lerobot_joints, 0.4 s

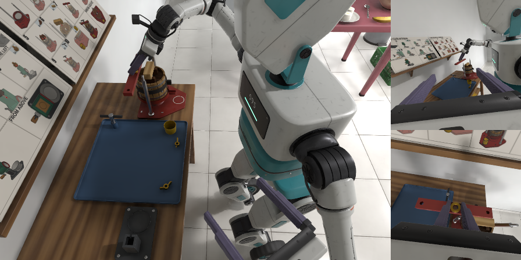R joints 130 77 -109 125 -105 84 62, 484 -378 304, 60 -16 -78, -27 -96 0, 32. L joints -4 45 58 124 -42 89 -32, 291 280 416, 35 -93 -7, -94 -35 -3, 128. Torso joints 304. Base. Camera 410 475 918, -12 -62 -78, -98 22 -2
{"right_j1.pos": 130.3, "right_j2.pos": 77.5, "right_j3.pos": -108.8, "right_j4.pos": 124.7, "right_j5.pos": -105.0, "right_j6.pos": 83.7, "right_j7.pos": 61.6, "right_grip.pos": 25, "left_j1.pos": -4.3, "left_j2.pos": 45.1, "left_j3.pos": 58.4, "left_j4.pos": 124.1, "left_j5.pos": -41.5, "left_j6.pos": 88.8, "left_j7.pos": -32.1, "left_grip.pos": 100, "t1.pos": 303.8, "forward.pos": 0.0, "left.pos": 0.0, "turn_left.pos": 0.0}

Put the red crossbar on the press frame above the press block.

{"right_j1.pos": 133.0, "right_j2.pos": 97.8, "right_j3.pos": -103.0, "right_j4.pos": 127.8, "right_j5.pos": -103.5, "right_j6.pos": 89.7, "right_j7.pos": 43.1, "right_grip.pos": 0, "left_j1.pos": -4.3, "left_j2.pos": 45.1, "left_j3.pos": 58.5, "left_j4.pos": 124.1, "left_j5.pos": -41.6, "left_j6.pos": 88.9, "left_j7.pos": -32.1, "left_grip.pos": 100, "t1.pos": 303.9, "forward.pos": 0.1, "left.pos": 0.0, "turn_left.pos": 0.0}
